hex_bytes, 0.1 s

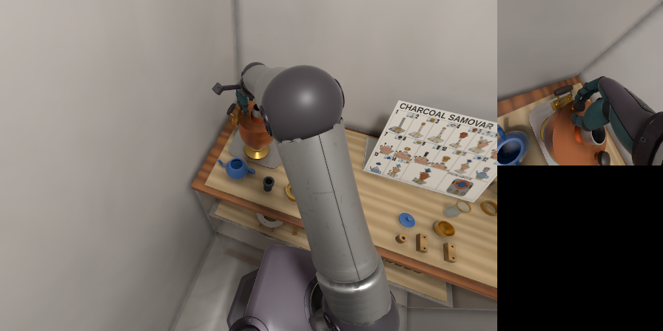R -17 606 607, 1 100 -2, -22 2 98, 29, tips 15 25 124, 24 69 125, 7 69 126, -10 41 61, -21 39 56. Base. Camera 858, 0 86 51, 100 0 0

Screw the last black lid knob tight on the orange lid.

7F78017FD8037FA7AFB2F800800800800800800800800800800800800800800800800800800
